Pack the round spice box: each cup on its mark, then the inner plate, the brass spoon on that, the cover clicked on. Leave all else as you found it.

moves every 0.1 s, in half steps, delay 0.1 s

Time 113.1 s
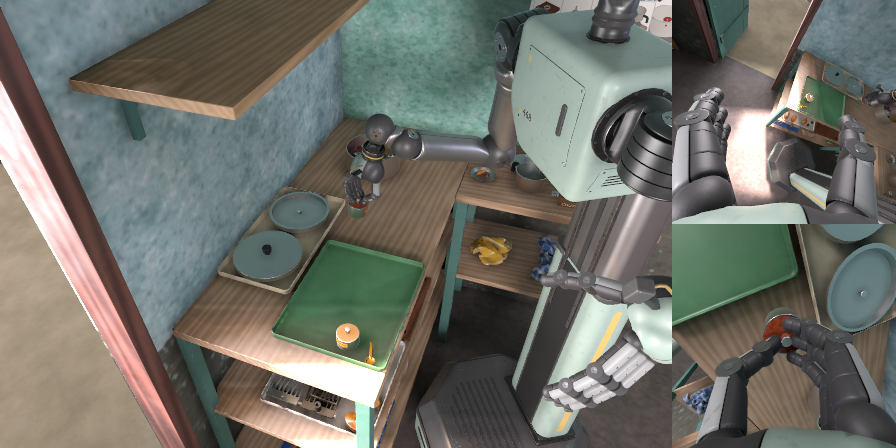C540 R512712534478597506425479562009t500489644i523508645m500516647r477509646e606683543 L564619341428563529515473595126t500576645i523426647m500426647r477426647e684600345

R533500605507516501500m500493498e532494508
R531498604504516500500e522498499
R530498603504516498500e513500494
R532498606503518497500r500499500e505500498
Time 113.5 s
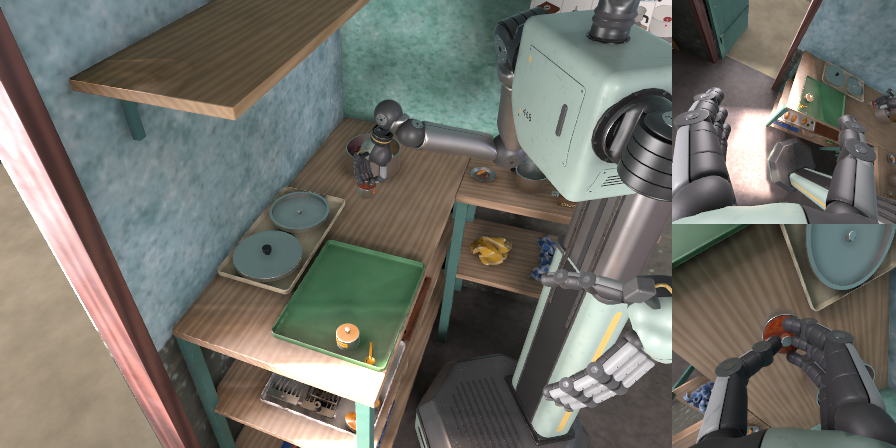C540 R519712557479597512433477570009t500489644i523508645m500516647r477509646e613683542 L564619341428563529515473595126t500576645i523426647m500426647r477426647e684600345

R531500604503518497500
R531498604503516497500
R531498604502516495500
R532498606499516494500
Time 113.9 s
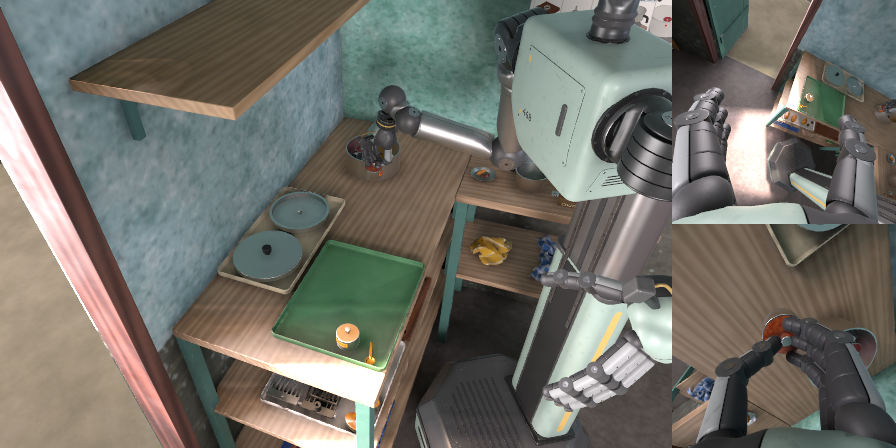C540 R526712579483597515442478578009t500489644i523508645m500516647r477508645e613683540 L564619341428563529515473595126t500576645i523426647m500426647r477426647e684600345

R532498606498516495500
R531498604498516495500
R531498604497516493500
R531498604495516493500
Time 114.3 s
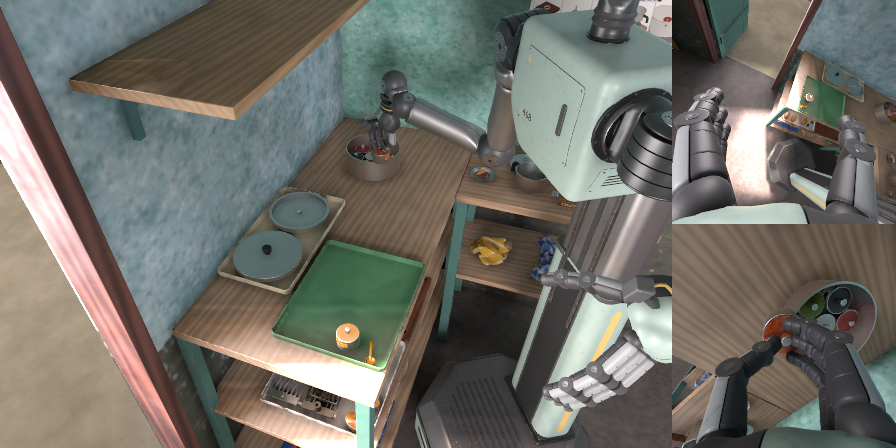C540 R533712602489598514450482585009t500489644i523508645m500516647r477508645e606683544 L564619341428563529515473595126t500576645i523426647m500426647r477426647e684600345

R532498606496516495500
R530500598496516495500
R527502586496514495500
R520508561497510497500
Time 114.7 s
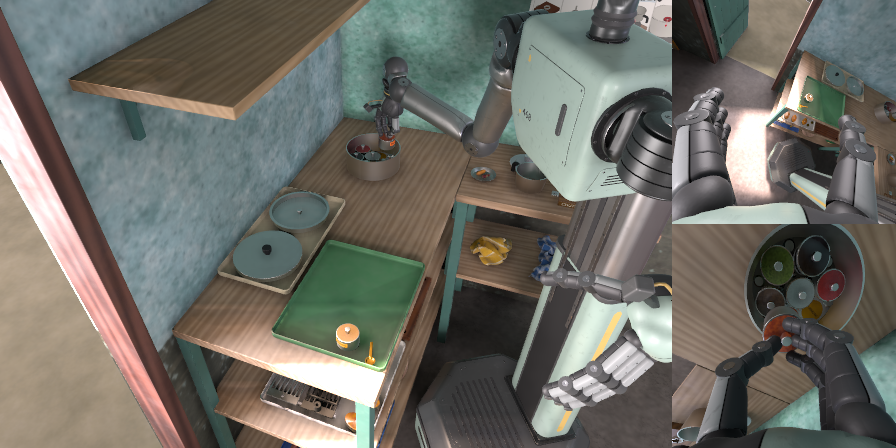C540 R539713624494599511460488591009t500489644i523508645m500516647r477508645e597680552 L564619341428563529515473595126t500576645i523426647m500426647r477426647e684600345

R512514536498506496500
R507510516499504498500
hold
hold
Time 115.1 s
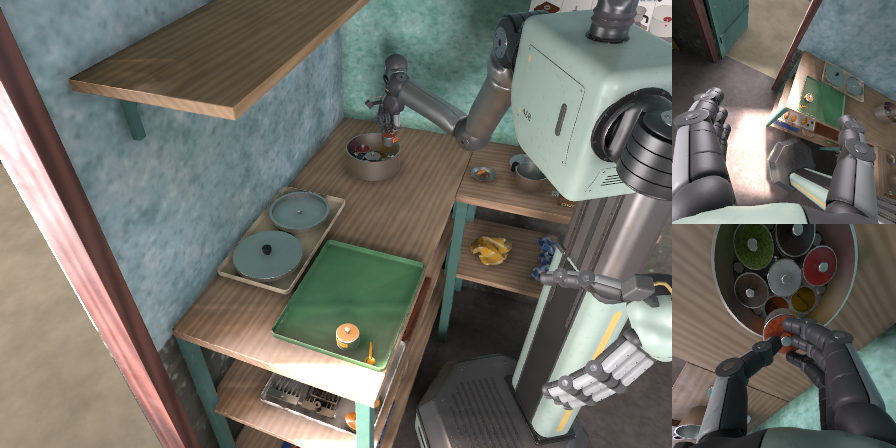C540 R541715631496600509464491593009t500489644i523508645m500516647r477508645e592678557 L564619341428563529515473595126t500576645i523426647m500426647r477426647e684600345

hold
hold
hold
hold
